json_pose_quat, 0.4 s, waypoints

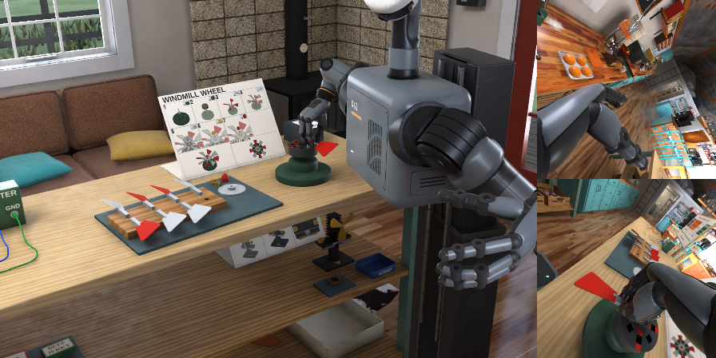R 50 -613 140, 1 4 -100, 94 33 2, 6, tips 18 35 124, 24 58 125, 6 58 124, -14 43 57. L 235 530 408, 89 -45 -1, -42 -84 34, 96, tips 17 13 122, 29 -106 124, 6 -107 125, -18 -107 121. Base. Camera 623 1163 772, -21 -90 -38, -97 24 -3
{"right": {"position": [0.050, -0.613, 0.140], "rotation": [0.007, -0.577, -0.816, -0.019], "gripper": 0.006, "thumb": [0.018, 0.035, 0.124], "index": [0.024, 0.058, 0.125], "middle": [0.006, 0.058, 0.124], "ring": [-0.014, 0.043, 0.057]}, "left": {"position": [0.235, 0.530, 0.408], "rotation": [0.279, 0.708, -0.043, 0.647], "gripper": 0.096, "thumb": [0.017, 0.013, 0.122], "index": [0.029, -0.106, 0.124], "middle": [0.006, -0.107, 0.125], "ring": [-0.018, -0.107, 0.121]}, "base": [0.000, 0.000, 0.000]}

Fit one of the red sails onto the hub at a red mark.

{"right": {"position": [0.049, -0.614, 0.129], "rotation": [0.008, -0.578, -0.816, -0.019], "gripper": 0.000, "thumb": [0.020, 0.059, 0.115], "index": [0.023, 0.043, 0.119], "middle": [0.006, 0.048, 0.120], "ring": [-0.013, 0.043, 0.057]}}
